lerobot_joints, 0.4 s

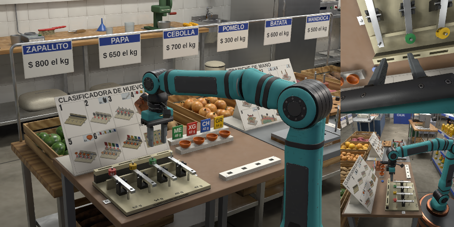R joints -22 -2 100 0 81 11, 593 221 125, 0 1 -100, -20 98 1, 46. Camera -842 872 767, 85 -42 -32, -44 -90 0
{"j1.pos": -22.3, "j2.pos": -2.1, "j3.pos": 100.4, "j4.pos": 0.5, "j5.pos": 81.2, "j6.pos": 10.9, "grip.pos": 42}

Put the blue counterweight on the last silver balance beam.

{"j1.pos": -16.4, "j2.pos": 1.1, "j3.pos": 99.2, "j4.pos": 0.0, "j5.pos": 79.2, "j6.pos": 41.4, "grip.pos": 42}
